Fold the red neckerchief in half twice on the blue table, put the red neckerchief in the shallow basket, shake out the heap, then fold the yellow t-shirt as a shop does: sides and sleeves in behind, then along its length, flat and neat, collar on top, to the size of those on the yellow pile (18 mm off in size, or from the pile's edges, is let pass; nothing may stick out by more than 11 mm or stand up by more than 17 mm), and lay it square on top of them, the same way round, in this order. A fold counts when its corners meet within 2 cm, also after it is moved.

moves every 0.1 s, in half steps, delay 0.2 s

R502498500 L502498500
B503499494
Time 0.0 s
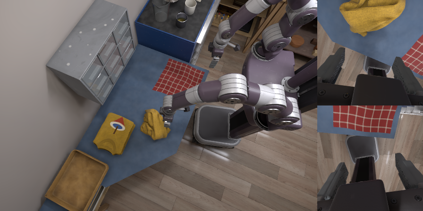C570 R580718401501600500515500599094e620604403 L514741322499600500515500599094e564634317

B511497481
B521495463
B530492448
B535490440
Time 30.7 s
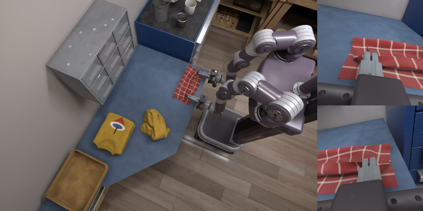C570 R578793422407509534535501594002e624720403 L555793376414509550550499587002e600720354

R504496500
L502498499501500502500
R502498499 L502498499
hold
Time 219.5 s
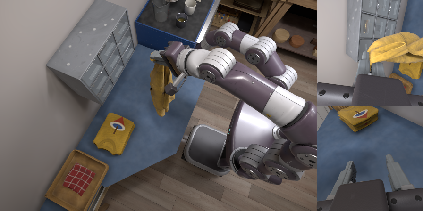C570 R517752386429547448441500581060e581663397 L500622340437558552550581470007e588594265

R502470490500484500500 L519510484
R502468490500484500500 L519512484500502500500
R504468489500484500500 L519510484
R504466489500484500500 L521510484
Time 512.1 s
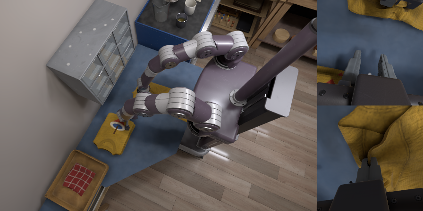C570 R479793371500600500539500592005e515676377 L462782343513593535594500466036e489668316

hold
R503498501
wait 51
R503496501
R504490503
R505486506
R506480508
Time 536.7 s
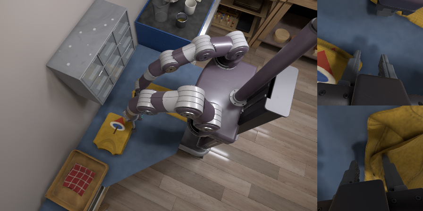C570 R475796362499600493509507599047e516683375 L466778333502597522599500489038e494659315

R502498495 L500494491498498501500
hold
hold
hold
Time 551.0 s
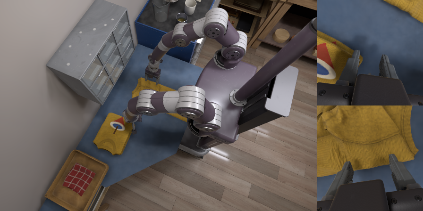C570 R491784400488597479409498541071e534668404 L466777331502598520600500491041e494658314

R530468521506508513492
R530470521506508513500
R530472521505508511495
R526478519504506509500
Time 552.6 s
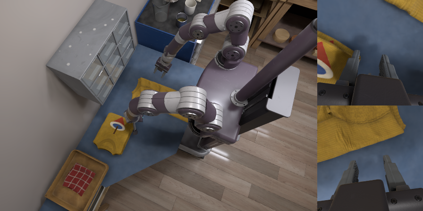C570 R507773406471595488415480549050e554657403 L471777329502598520600500491041e498657312

B454499500
B447498500
B442498500
B438498501
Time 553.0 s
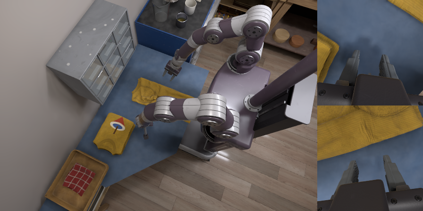C570 R527773397471595488415480549050e572657395 L491777320502598520600500491041e516657304

B434498501
R502498499 B431498500
B431498500
B431498500
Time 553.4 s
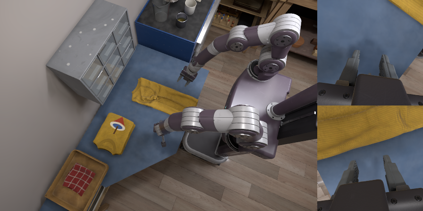C570 R553773386470595488415480549050e598657384 L518777309502598520600500491041e542658293

B431498500
B433498500
B437498500
B442498500
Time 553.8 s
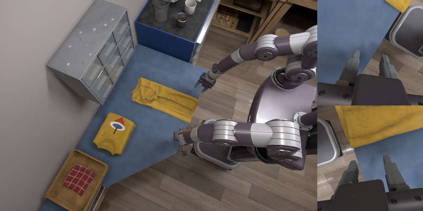C570 R581773374470595488415480549050e626657372 L545777297502598520600500491041e570658281

B448498500
B454499500
B461499500
B469499500
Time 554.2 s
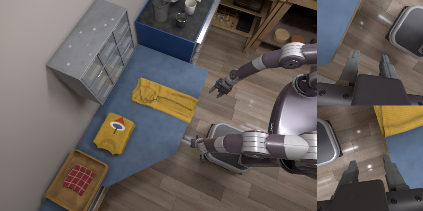C570 R599773366470595488415480549050e647657363 L563777289502598520600500491041e591658272

B478499501
B486500500
hold
hold
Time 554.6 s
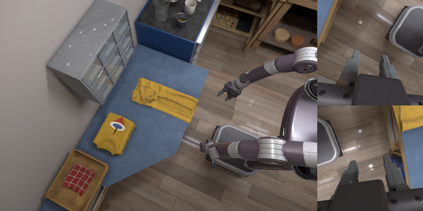C570 R609773362470595488415479549050e657657359 L573777285502598521600500491041e601658268

B500500500
R500504500 L500504500
R506516499e500518500 L504516500e500518500
R506532499e500536500 L506532499e500536500
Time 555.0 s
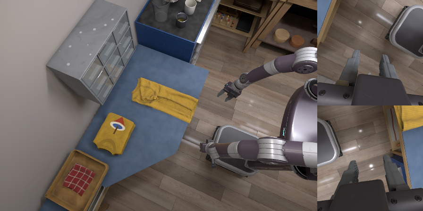C570 R608774362471595488415480549050e657658359 L573777285502598520600500491041e601658268

R502546499e498548501 L504546498e500548500
R498552501e496552502 L500550500e498552501
R500550500e498550501 L500550500e498550501
R502542499e500544500 L500542500e500544500
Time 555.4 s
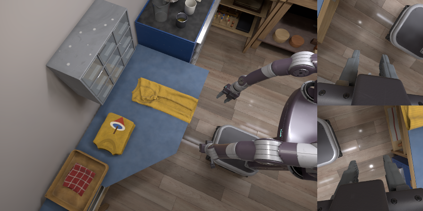C570 R609785362470595488415480549050e657667359 L573788285502598520600500491041e601668268

R504532498e502536499 L502532499e502536499
R504516500e502520499 L504516500
hold
hold
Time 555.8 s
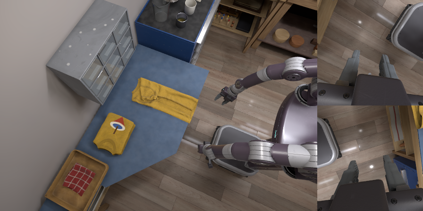C570 R609791362470595488415480549050e657675359 L573794285502598520600500491041e601675268

hold
hold
R493500494507496490503 L501498513493506503505
R485500492510494480505 L502498528485512507512
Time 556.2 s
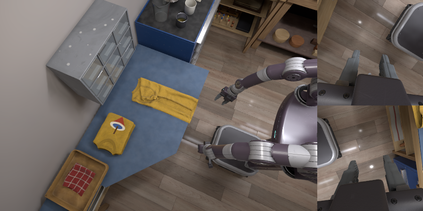C570 R609791362470595488415480549050e657675359 L573794285502598520600500491041e601675268

R481500491511494477500 L502500532484514508500
R481498491511492482500 L501500530485514507500
R481496491510492484500 L503498530487514506504
R480496490509492487500 L504498531487514506500
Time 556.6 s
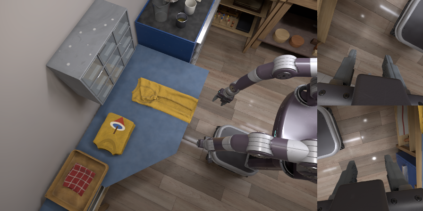C570 R605791361486599495410489543055e637669358 L573794292499600509598503481053e600673277

R478496490508490490500 L501498535490516507500
R477496493506490495500 L498498534496514506500
R478496495504490505500 L498498529502512508500
R480498496504492514500 L498498525506512513500
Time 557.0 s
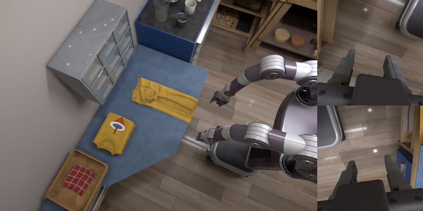C570 R601791359494600501407495536055e625667356 L573794299495600503595506470057e601673285

R482498495504492518500 L498498523508510516500
R483498497505494524500 L497500521510510522500
R484498499506494528500e502500499 L497500521512510525500e522508501
R484498499505494531500 L495500522514508526500
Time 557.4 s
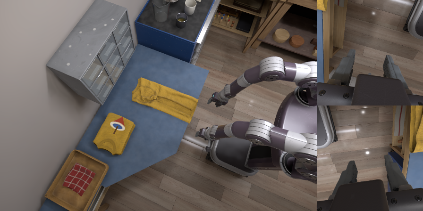C570 R597791358482598503407482530055e625667355 L572795304483598509591519463057e603673287

R485500496506494532500 L495500522515506528500
R483500497506496532500 L496500520516506530500
R484500499506496532500 L496500520516506530500
R484500499506498532500 L494500520515506528500
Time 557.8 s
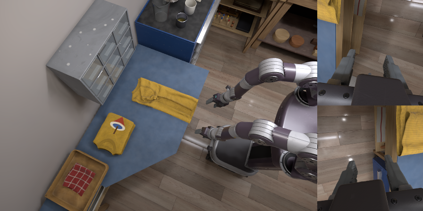C570 R593791357459591506412459525055e625670354 L570795309464591521582542462057e607676287

R484500499505498531500 L494500520514506526500
R480500500505498529500 L491500524515506524500
R478504499506500528500 L490500527515504524500
R475506498506504528500 L489504529514502525500
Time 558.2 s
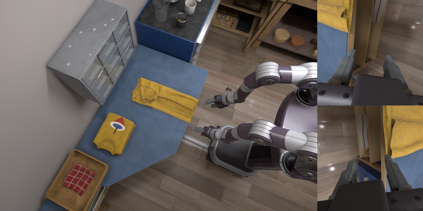C570 R589792357440579508423440522055e625676353 L568795314448579533571561464057e610681288

R473508499509504529500 L486504531514502526500
R472510502509506529500 L486504531514502526500
R472512502511508528500 L485504529514500526500
R471512500511508528500 L483506530514500526500
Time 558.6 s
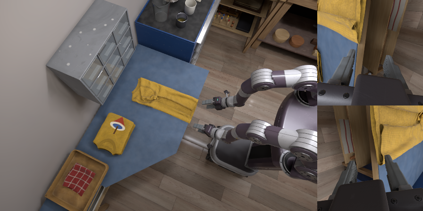C570 R581794358423562516441422520055e624687350 L565796321434562542555578471057e612691291

R474512501510510526500 L485506529514500525500
R477512502509510524500 L488504527513500523500
R478510501508510523500e517556479 L489502523511500519500
R480510500506508517500 L490502520509500515500
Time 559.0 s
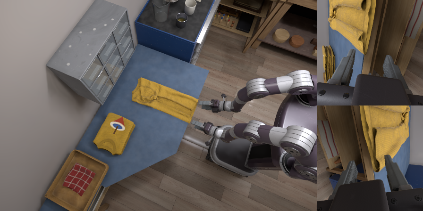C570 R575797358415545525458411517055e624700344 L561798328424545547540589480057e614703293

R485506500504506514500 L492502515508498512500
R493502499503504507500 L495500509
L499500503502500504500
hold
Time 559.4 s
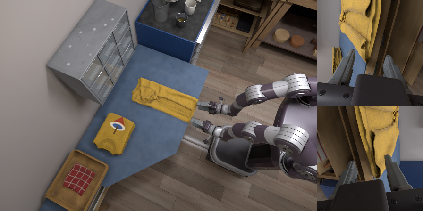C570 R573798358412538530466407516055e627708341 L560798330421538548534593484057e616709294

L502498499
R501500502
R494500505 L495500504
R486502509500500500503 L486502509
R484504512 L483504510
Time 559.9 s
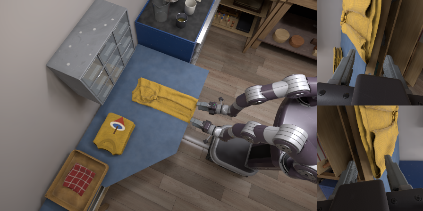C570 R572799358412538530466407516055e627708342 L559798330421537549533593484057e616710294

R484506512 L484506512
R485506509 L484506512
R488508508 L486508509
R491508504 L493508503
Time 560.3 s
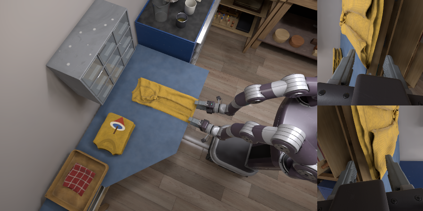C570 R568800361412538530466407516058e627710344 L555800333421537549533593484057e614712294

R496510502 L496508502
R498510501 L498510501
R501512502 L498510501
R500510500 L501508502
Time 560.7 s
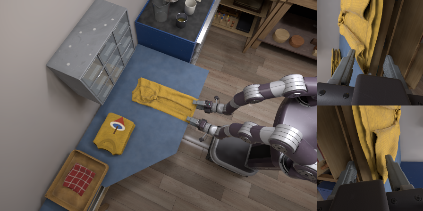C570 R566803362412538530466407516058e627713345 L553803334421537549533593484057e614715294

R500506500 L501506502
R500504500 L502504499
hold
R502498499
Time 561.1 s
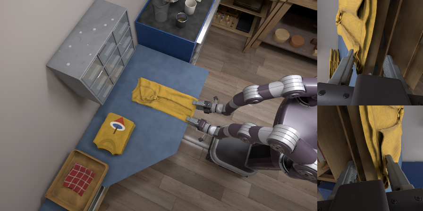C570 R566805362412538530466407516059e628715345 L553804334421537549533593484057e614717294

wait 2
R500500500 L502500499
L502502499
R502502499
R502502499 L502502499
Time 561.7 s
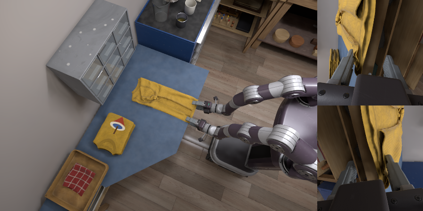C570 R566805362412538530466407516059e628715345 L553804334421537549533593484057e614717294

R502502499
hold
L502502499499500498500
hold
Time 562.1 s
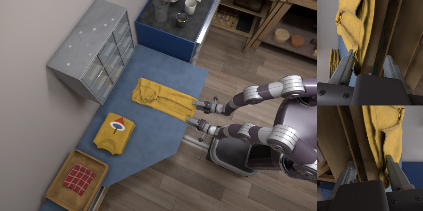C570 R566805362412537530466407516059e628716345 L553805334421536549533593485057e614718294

hold
R504500498 L504502498
R507500497 L507502497
R509502496 L509502496
R512502497 L513502494
R515500495 L515502493
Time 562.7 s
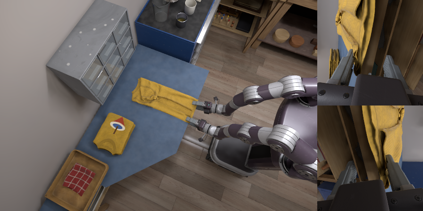C570 R566805361412537530466407516059e628716344 L553805334421536549533593485058e614717294

R515500495 L515502493
R513502494 L515502493
R513502494 L515502493
R515502493 L515502493
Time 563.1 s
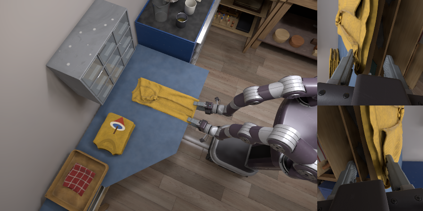C570 R569805360412537530466407516059e628716343 L556805333421536549533593484058e615717294

R513500494 L513502494
R512502497 L511502495
R510502498 L508502494
L506502495
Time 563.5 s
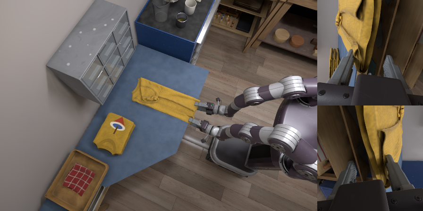C570 R571805360412537530466407516059e628715343 L558805332421536549533593484058e616716294

R505502497 L505502497
hold
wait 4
R504502498503500505500 L504502498503500505500
R504502498506500513500 L504504498505500511500
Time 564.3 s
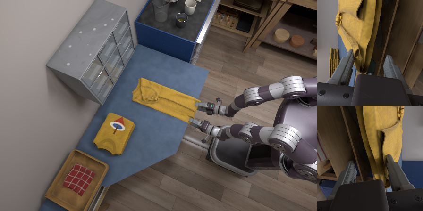C570 R571805359412537530466407516059e628716342 L558805332421536549533593485058e616716294

R506502499508500516500 L504504498507500515500
R506502499508500518500 L505504497508500518500
R504502500509500520500 L505502497509500520500
R504502498509500520500 L504502498509500520500
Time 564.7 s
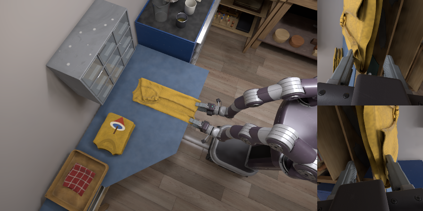C570 R571806359409527532476404511059e631723341 L558805332418527550524596489058e618724293

R504502498508500516500 L500502500508500516500
R504502498506500513500 L502500499506500513500
hold
hold
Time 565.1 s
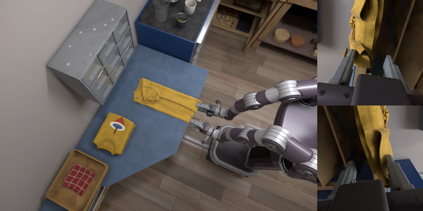C570 R571806359406513533489401505059e636732341 L558806332415512551511599495057e621733291

R503498501
hold
hold
hold
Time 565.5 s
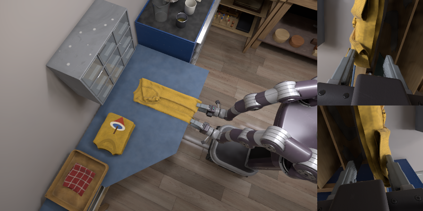C570 R571806359406511533490401505059e636732341 L558806332415511551510599496057e621733290

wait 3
R502494499 L502494499501500502503
R500490500500500500503 L500490500501500502505
R500486500 L500488500
R500484500 L500488500
R500486500 L502488499
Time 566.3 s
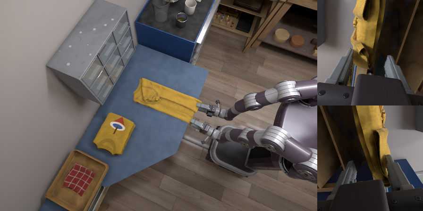C570 R571805359406511533490401505062e635730341 L558804332415510551509600496062e621732291

R500488500 L502490499
hold
hold
hold
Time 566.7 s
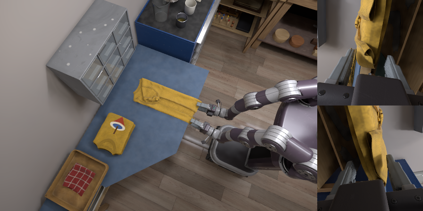C570 R571803359406511533490401505062e634728341 L558803332415510551509599496062e621730291

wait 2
R495498503 L494496505
R487498506501500502497 L485496509500500500497
R488496508 L482494508
R492496506 L487494506500500500497
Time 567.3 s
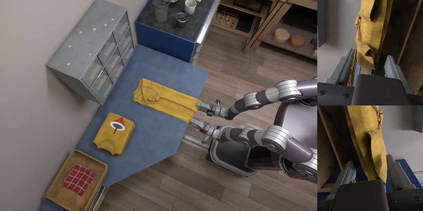C570 R570803360406511533490401505062e634729342 L557802333415510551509600496061e620730291

R496494502500500500497 L495492503
R500494500500500500494 L500492500500500500497
R504492498 L504492498
R505492497500500500496 L505492497500500500496
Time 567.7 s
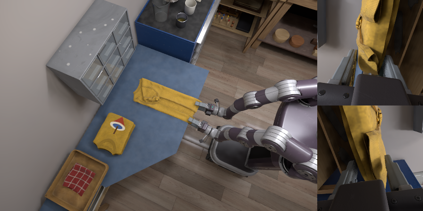C570 R568802361406510533491401504053e634728342 L554801334415510551509600496053e619730291

R509494496 L507492497
R511494495500500500496 L511494495500500500496
R513494494 L514494496
R511492495500500500494 L512492497500500500494
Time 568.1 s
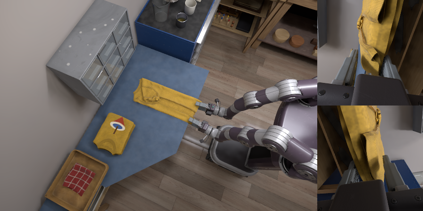C570 R570801360406510533491401504045e633727342 L556800333415510551509599496045e619728291

R511488495 L511490495
R511486495500500500496 L513486494500500500496
R509486496 L509484496
R507486497 L505486497
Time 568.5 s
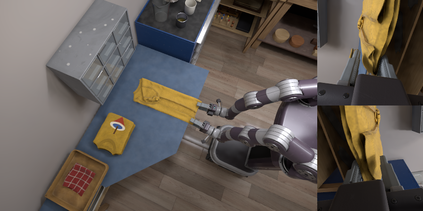C570 R572799359406511533490401504035e633724341 L558799332415510551510599496035e620725292

R505488497 L505490497
R504492498500500500496 L504492498500500500496
R500496500 L500494500
R496496502 L496496502
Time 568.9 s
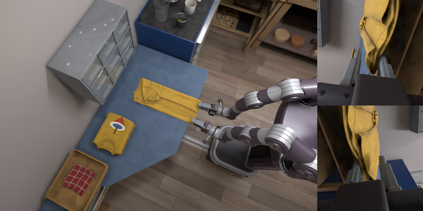C570 R573797358406511533490401504031e632722340 L559796331415511551510599496031e620723292

R494498505 L495498503
R494498505 L493498503
R493500503 L492498506
R495500503500500500497 L494500505498500501497e506506493
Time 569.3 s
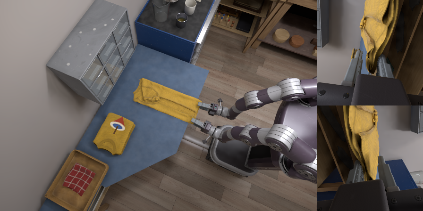C570 R572797359406511533490401504031e632722341 L558796332415511551510599496031e619723292

L498500501e504506494
R500498500
hold
hold
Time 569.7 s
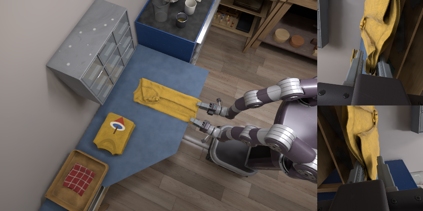C570 R571797360406511533490401504028e632722341 L557796333415511551509599495028e619724292

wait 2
L505498497
L509498496
L511498495
L513496494
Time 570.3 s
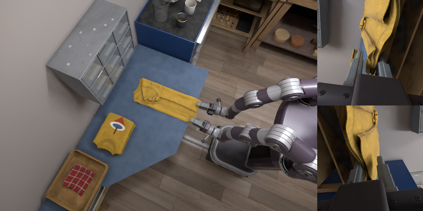C570 R570797360406511533490401504028e632722341 L557796332415511551510599495028e620723292

L511496495
L506496499
L504494498
L502490499
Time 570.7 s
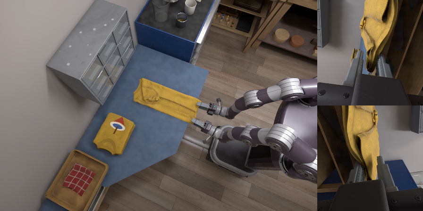C570 R571797360406511533490401504028e632722341 L559796331415511551510599495028e620723292

L502490499
L502490499
L500492500
L496494502
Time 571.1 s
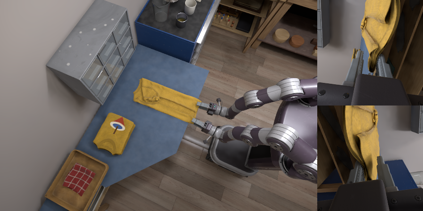C570 R570797360406511533490401504028e632722341 L559794331415511551510599495028e620721292

L495496503
L493496503
L493496503
L495496504
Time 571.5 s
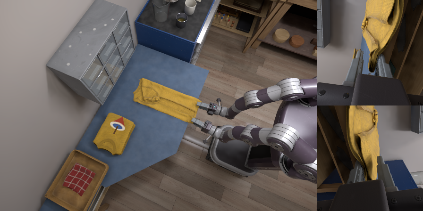C570 R570797360406511533490401504028e632722341 L558794332415511551510599495028e619721292

L499498503
hold
hold
R502500499501500502495 L502500499501500502495
